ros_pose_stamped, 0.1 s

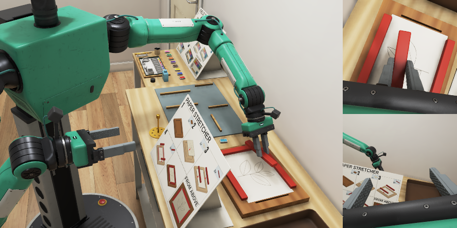R 533 -134 438, 41 91 -7, 88 -37 31, 110. L 651 423 113, 46 -17 -87, -34 -94 0, 23. Base. Camera 1054 -566 968, -54 63 -56, 75 66 2
right_pose: {position: {x: 0.5326, y: -0.1343, z: 0.4378}, orientation: {x: -0.545, y: -0.490, z: -0.622, w: 0.277}}
right_gripper: {position: 0.1100}
left_pose: {position: {x: 0.6515, y: 0.4231, z: 0.1128}, orientation: {x: 0.952, y: -0.168, z: 0.251, w: 0.047}}
left_gripper: {position: 0.0228}
base: {forward: 0.0000, left: 0.0000, turn_left: 0.000}

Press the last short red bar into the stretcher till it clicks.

right_pose: {position: {x: 0.5327, y: -0.1345, z: 0.4377}, orientation: {x: -0.544, y: -0.489, z: -0.623, w: 0.277}}
left_pose: {position: {x: 0.6762, y: 0.4081, z: 0.1124}, orientation: {x: 0.965, y: -0.045, z: 0.257, w: 0.018}}
left_gripper: {position: 0.0002}
